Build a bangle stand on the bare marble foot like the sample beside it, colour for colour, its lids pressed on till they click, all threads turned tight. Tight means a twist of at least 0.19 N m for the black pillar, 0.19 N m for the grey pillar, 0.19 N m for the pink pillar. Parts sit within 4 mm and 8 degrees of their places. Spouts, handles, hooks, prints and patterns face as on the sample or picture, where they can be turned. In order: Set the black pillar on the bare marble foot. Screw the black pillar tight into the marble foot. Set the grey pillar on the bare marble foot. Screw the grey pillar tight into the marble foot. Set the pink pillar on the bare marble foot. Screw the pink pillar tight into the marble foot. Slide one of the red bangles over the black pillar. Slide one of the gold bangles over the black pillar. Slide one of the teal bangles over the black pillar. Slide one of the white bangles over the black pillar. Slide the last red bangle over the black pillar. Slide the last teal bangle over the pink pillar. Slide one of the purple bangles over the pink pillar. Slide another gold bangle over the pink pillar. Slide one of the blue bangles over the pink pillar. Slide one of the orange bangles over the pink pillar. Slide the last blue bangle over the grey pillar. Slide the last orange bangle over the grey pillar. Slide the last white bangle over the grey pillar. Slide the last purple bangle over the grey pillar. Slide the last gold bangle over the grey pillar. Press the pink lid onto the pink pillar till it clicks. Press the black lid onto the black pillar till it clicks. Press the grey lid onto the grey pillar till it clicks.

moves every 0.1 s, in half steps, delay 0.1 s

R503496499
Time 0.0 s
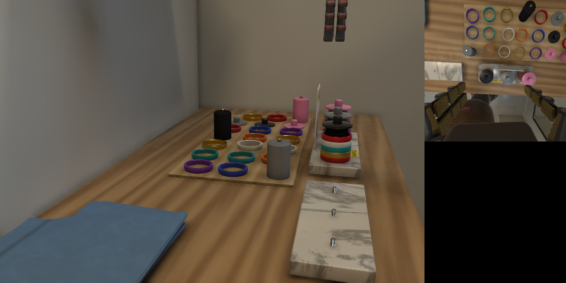C516 R571518522500600500519500598132e639387471

B502495500
B506483500
B511468501
B514457501
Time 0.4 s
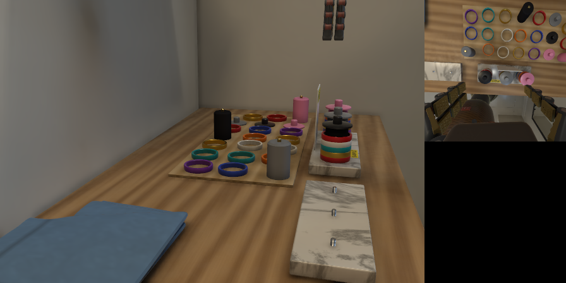C516 R570517525500600501519499598132e639387474

B516452501
R503498503 B516454501
B513462501
B508476500
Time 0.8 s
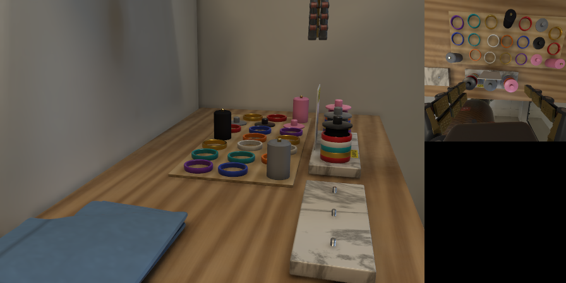C516 R567518549501600499519501598132e636387494

hold
hold
hold
hold
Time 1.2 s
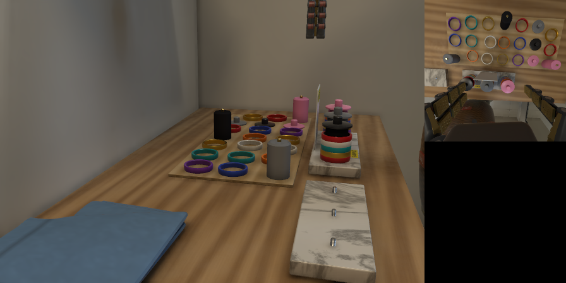C516 R567517550500600500519500598132e636387500

hold
hold
hold
hold
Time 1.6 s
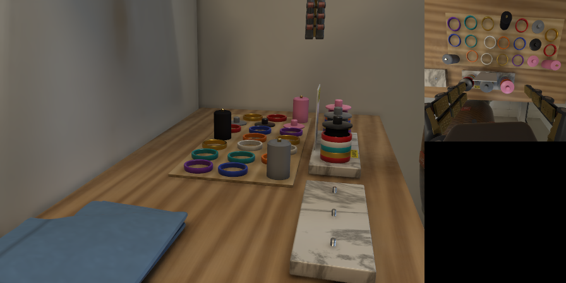C516 R567518552501600499519500598132e635387500

hold
hold
R492504503500502500460
R479514511500504500460
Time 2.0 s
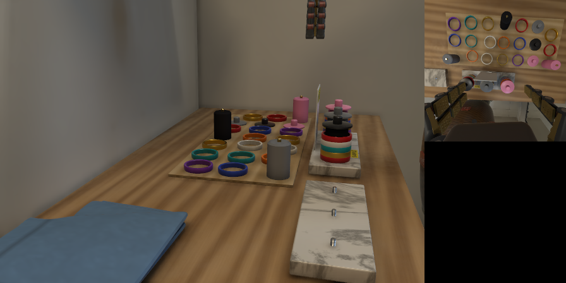C516 R567518551500600500519500598132e635387500

R458532520500508500460
R440544528500512500500
R427552534500512500500
R424554535501512503460
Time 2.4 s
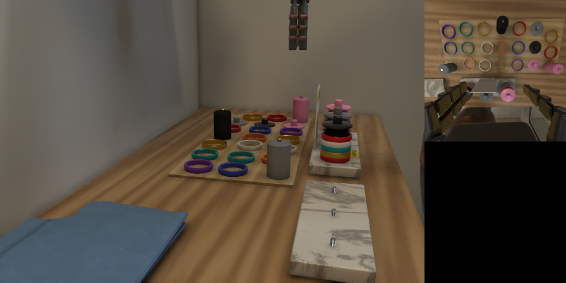C516 R556526556502600499526500597124e625392507

R424556535501514503460
R426556535501514503461
R424556535501514503500
R422556536503514503500
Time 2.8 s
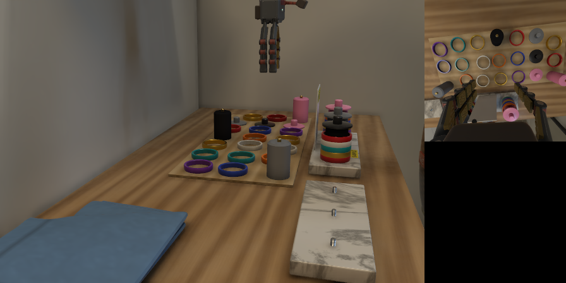C516 R539539564502600499535501594089e609403517

R422554536503514503500
R422554536501512503500
R422554534501512503500
R427554534501514503500
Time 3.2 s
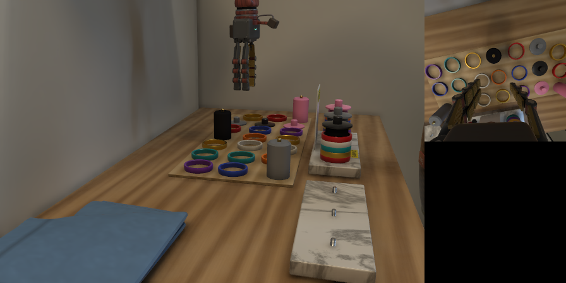C516 R522552572502600499544500590073e594417525

R434544530503514503500
R448534523501512503500
R464520514501508503500
R480510507501506503500
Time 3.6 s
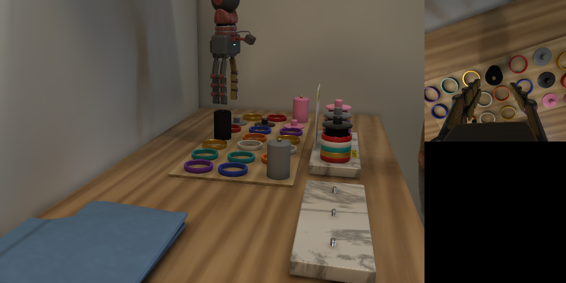C516 R509562579502600499553500585073e584432531

R493502502
hold
R501496498501500503500
R501496498
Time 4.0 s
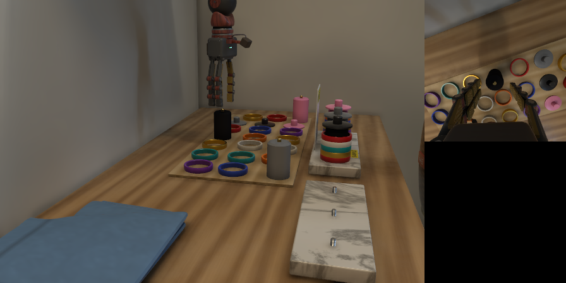C516 R507563579501600499554500584073e582435532

hold
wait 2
R503494497
R503492497
R503492497
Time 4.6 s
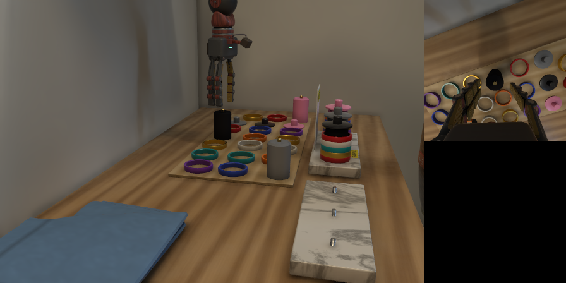C516 R507563579500600499554501584073e582435532

hold
hold
R501508498
R501522498
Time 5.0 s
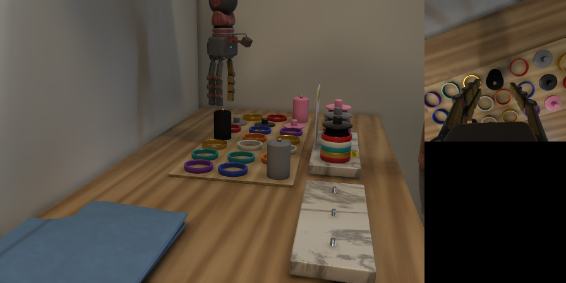C516 R507563579500600499554501584073e582435532

R501540498
R499550497
R501554496
R499548497
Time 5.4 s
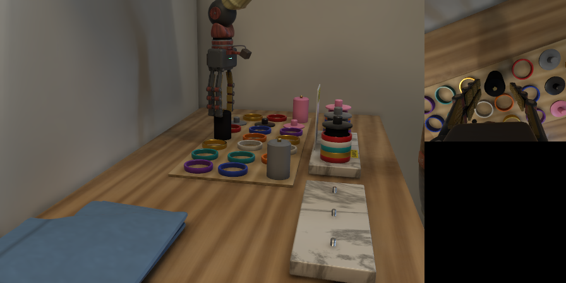C516 R507574579501600499554501584073e579442534

R501534498
R501520496
R501508496
hold
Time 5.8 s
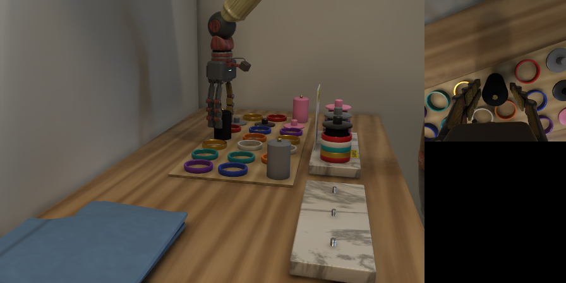C516 R507580579500600499554501584073e578446534

hold
hold
R503496499500500500471
hold
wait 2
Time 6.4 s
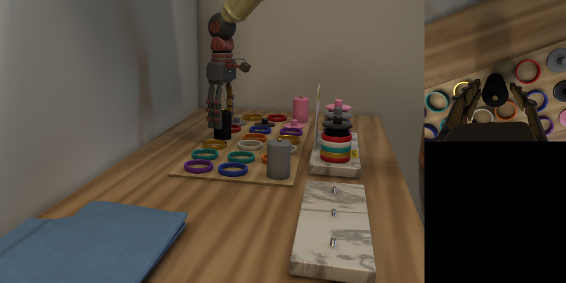C516 R507580579500600499554501584073e578446535

hold
hold
hold
hold
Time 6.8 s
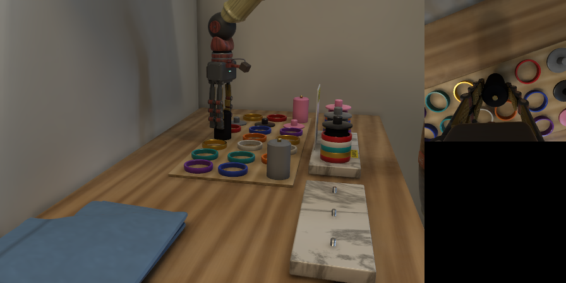C516 R507580579500600499554501584053e578446535

hold
hold
R501488498
R501474496
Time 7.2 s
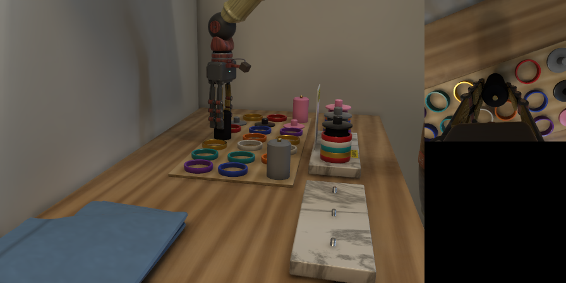C516 R507580579500600499554501584052e578446535

R501458492502494501500
R500448483500482500500
R495452457500466500500
R489466423501448498500
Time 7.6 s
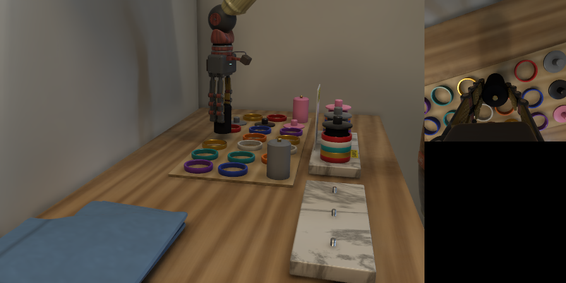C516 R506572577500600499546501589052e579439531

R487482392501436498500
R485488374500430500500
R490492367500428500500
R494492367500428500500
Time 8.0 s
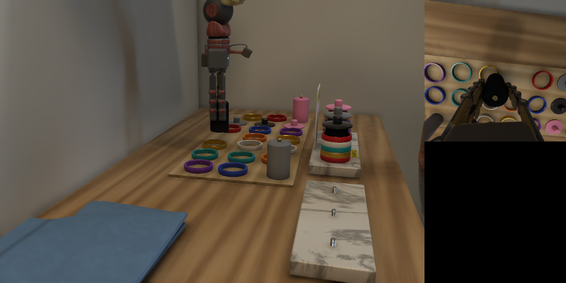C516 R503569557501600500507500600052e578434521

R498492368498428499500
R500492369498428499500
R504492368498428499500
R511494369498428499500
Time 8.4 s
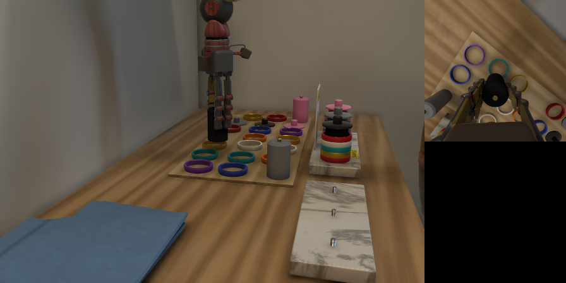C516 R502568529501600501454499589052e577428506

R514492370498426499500
R519492370498426499500
R522492371498428499500
R526492373498428499500
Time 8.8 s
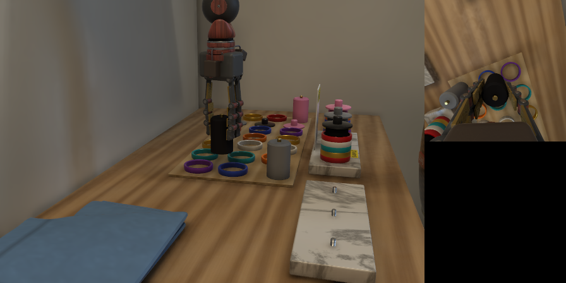C516 R504567500501600501414500552052e579423491

R532492375498428499500
R536492376497428501500
R542492377498428499500
R546492378498428499500
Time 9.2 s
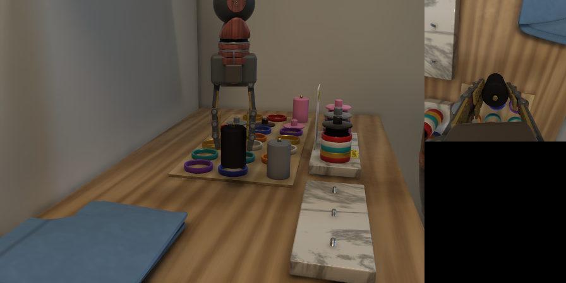C516 R510566473500600501400500500052e582419476

R549494380498428499500
R553494381498428499500
R557494383498428499500
R559494383498428499500
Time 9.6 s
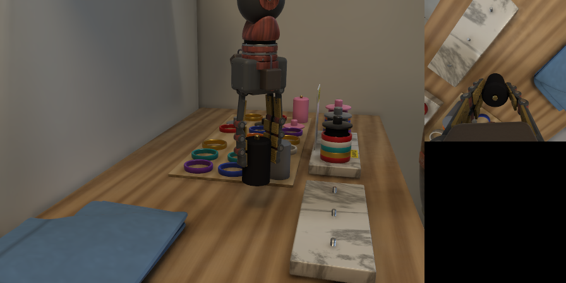C516 R520566446500600502415501448052e588417462

R563496387498428499500
R563496394498428499500
R560500407496428499500
R551504425496432499500
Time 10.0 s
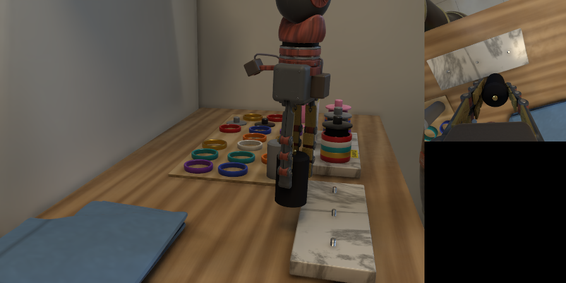C516 R533566422499600502454501411052e595415450

R536506447498442499500
R523504468498458499500
R513502484498474499500
hold
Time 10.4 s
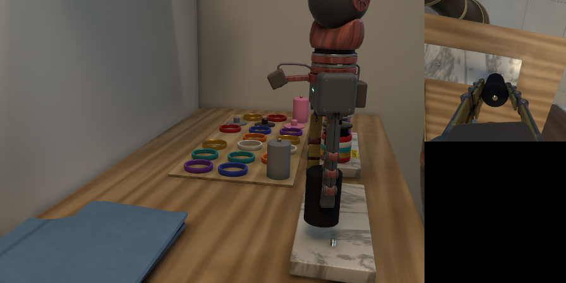C516 R541567409499600500495500400052e598415443

hold
hold
R504496501
hold
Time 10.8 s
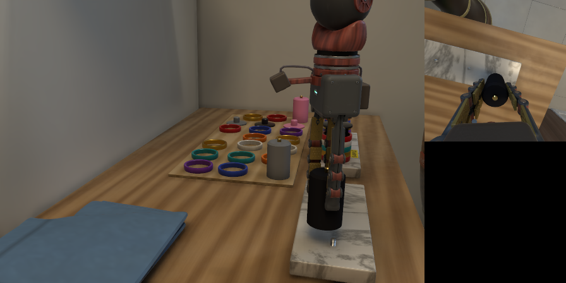C516 R542568408499600500500500400052e598415443

R505496504
hold
hold
hold
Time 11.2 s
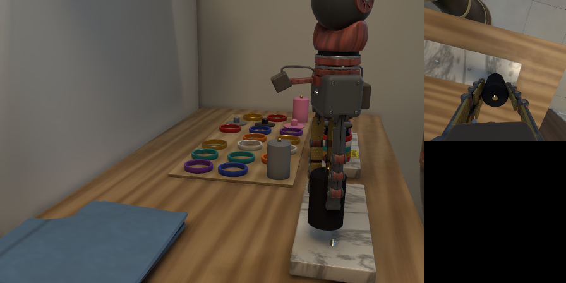C516 R542568409499600500500500400052e598415443

R507500492
R511502483
R515504478
R515506478
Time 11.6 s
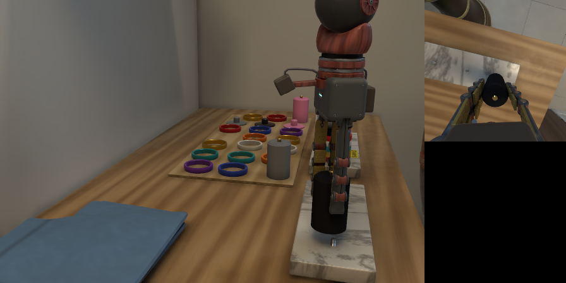C516 R543569406499600500500500400052e599416441

R510510485500500500500
R504512495
R502512501
R503510503
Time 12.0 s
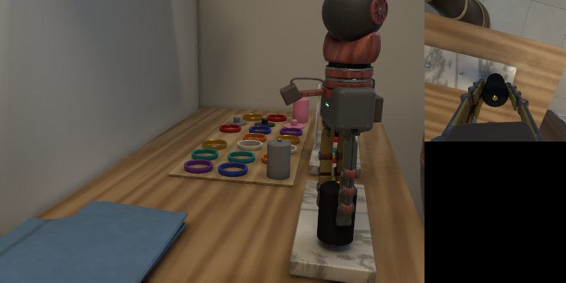C516 R544572403500600500500500400052e598418439

R506508502
R506508502
R504502501
R506502502
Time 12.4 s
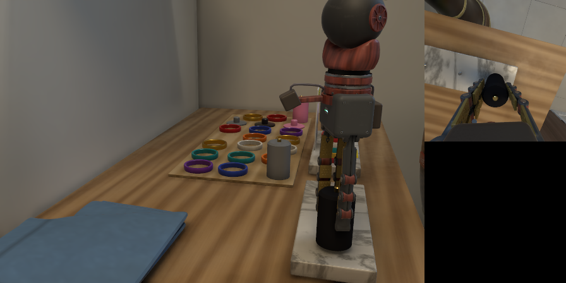C516 R544574403499600500500500400052e597419438

hold
hold
R506502502500530500500
R506502502500562500500
R506502502498588499500
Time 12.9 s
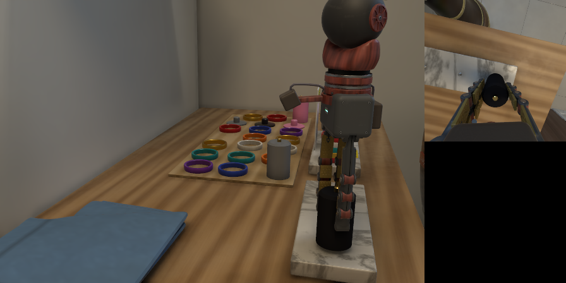C516 R544574403499600500492500400052e597419438

R506502502499604497500
R506502502499610497500
R505502504498612499500
R505502504498614499500
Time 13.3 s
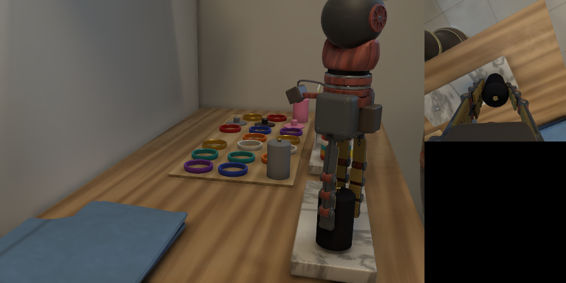C516 R544574403500600501428500430052e597420438

R507502505498614499500
R507502505498612499500
R507502505500612500500
R507502505501614498500
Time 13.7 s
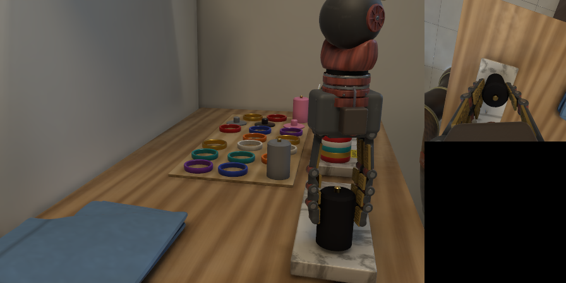C516 R544574403500600500400500506052e597420438

R507502505501614498500
R509502504499612497500
R509502504498612499500
R509502504499614497500
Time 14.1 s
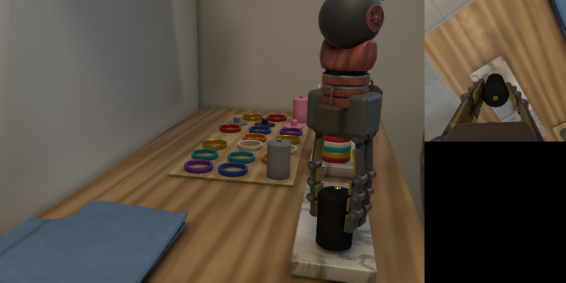C516 R544574403500600500437500577052e597420438

R509502504499614497500
R509502504499612497500
R509502504497612497500
R510500502496614499500
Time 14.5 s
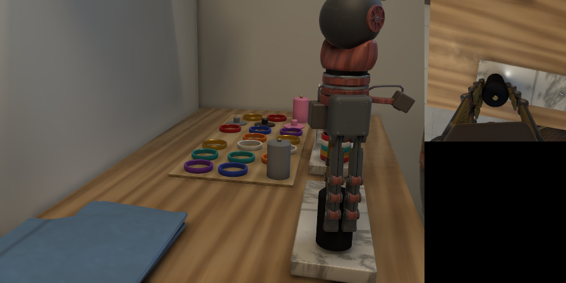C516 R544574403500600500514500599052e597420438

R510500502496614499500
R510500502498612499500
R510500502498612499500
R508500501498614499500
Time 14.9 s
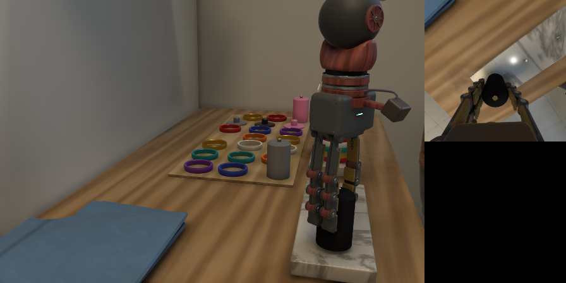C516 R544574403500600500583500556052e597420438

R508500501498612499500
R508500501497596501500
R508500501497576501500
R506500500498546499500
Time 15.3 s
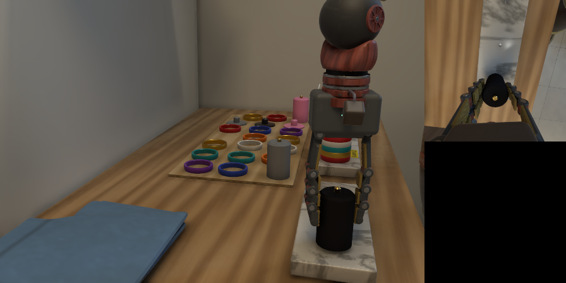C516 R544574403500600500598500482052e597420438

hold
hold
R506500500500502500514
hold
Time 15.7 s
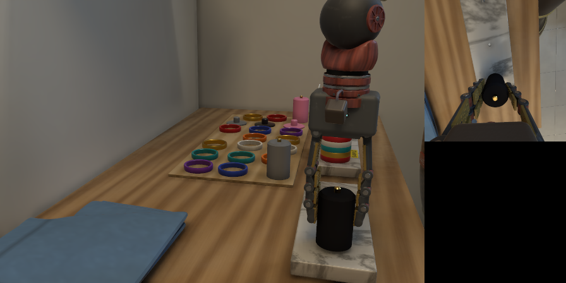C516 R544574403499600500593500463052e597420438

hold
hold
hold
hold
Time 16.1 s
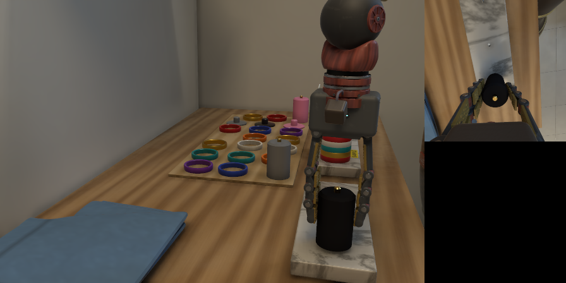C516 R544574403499600500592500462056e597420438

hold
hold
R502496501500494500500
R502496501500470500500
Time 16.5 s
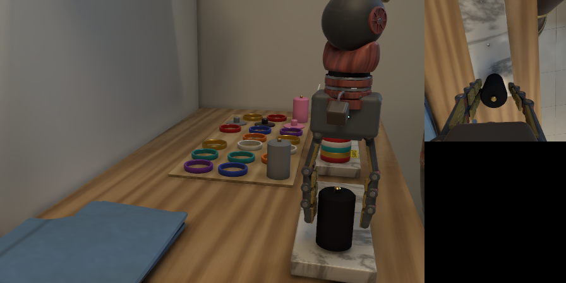C516 R545574403500600500593500462066e597420438

R504496501500440500500
R504496501500414500500
R502496501500398500500
R501496503500390500500
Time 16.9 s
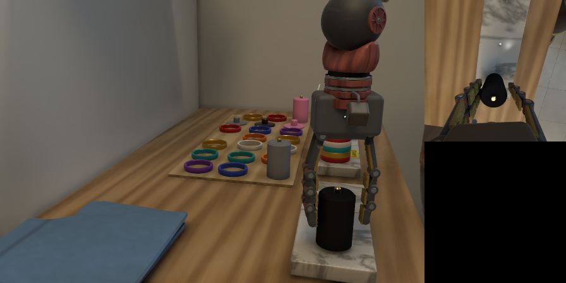C516 R545574403500600500600500501066e597420438

R501496503500388500500
R503496503500388500500
R504496501500388500500
R502496501500390500500
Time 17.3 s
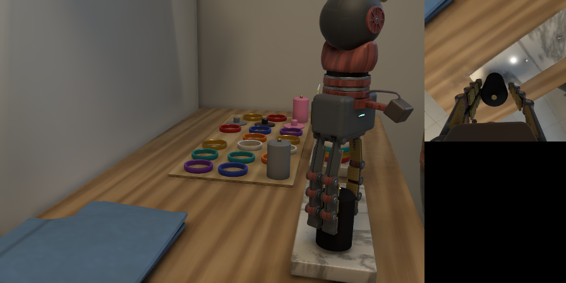C516 R545574403501600500567500574066e597420438

R502496501499390502500
R501496503499388502500
R503496503500388500500
R501496503500388500500
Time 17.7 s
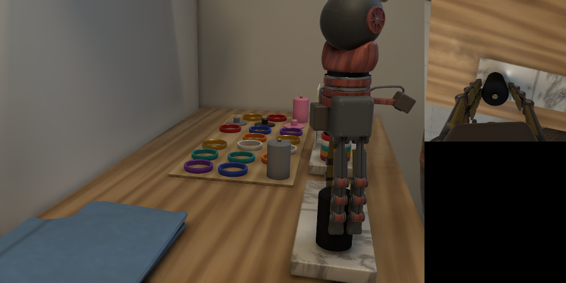C516 R545574403500600500491500600066e597420438

R502496501500388500500
R502496501502390501500
R502496501501390503500
R504496501499388502500
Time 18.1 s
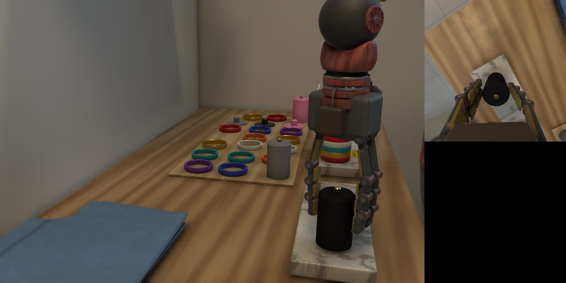C516 R545574403501600501420500560066e597420438

R504496501500388500500
R501496503500390500500
R502496501500390500500
R502496501500388500500
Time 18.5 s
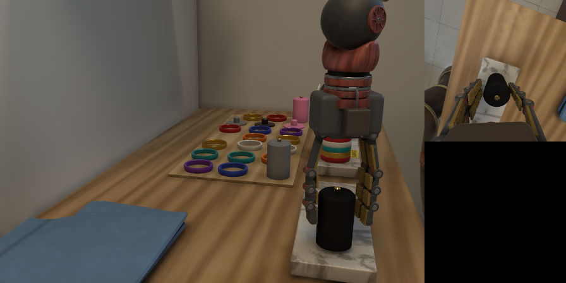C516 R545574403500600501402500482066e597420438

R504496501500388500500
R504496501499390502500
R502496501499392502500
R501496503500404500500
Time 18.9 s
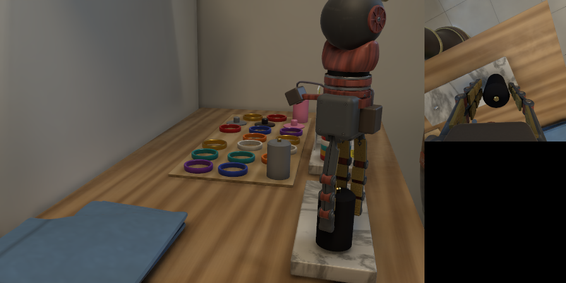C516 R545574403500600500447500415066e597420438

R501496503500424500500
R502496501500456500500
R504496501
hold
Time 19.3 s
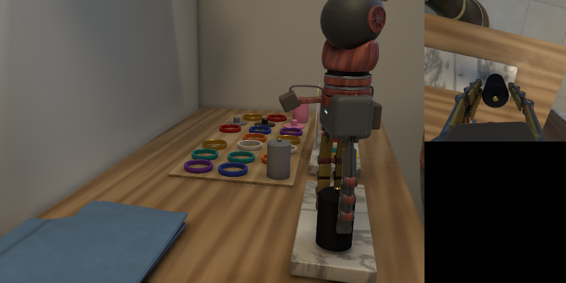C516 R545574403500600500499500400066e597420438

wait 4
R501496503
hold
hold
R502496501
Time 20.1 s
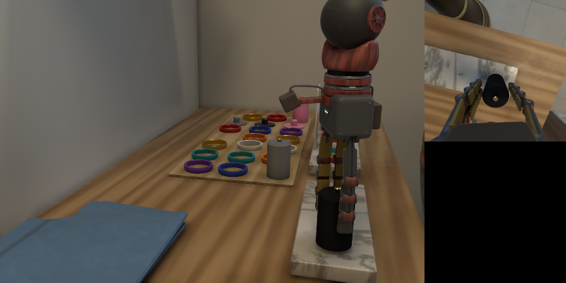C516 R544574403500600500500500400066e597420438

hold
R502496501499500502480
hold
R503496503500500500500
hold
R502498501
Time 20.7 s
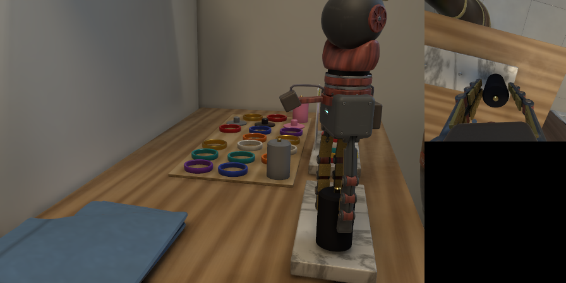C516 R545574403500600500500500400064e598420438

hold
hold
hold
R503496503500500500492
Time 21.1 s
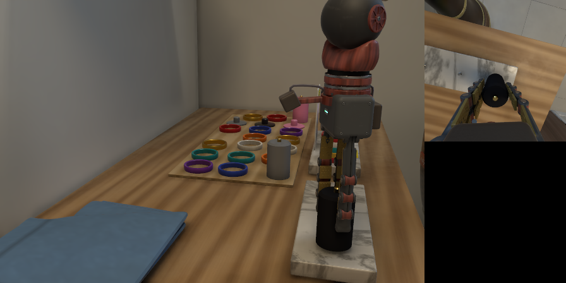C516 R544574403500600500500500400053e597420438

hold
R503498503500516500500
R503498503500544500500
R503498503500574500500
R503498503500596500500
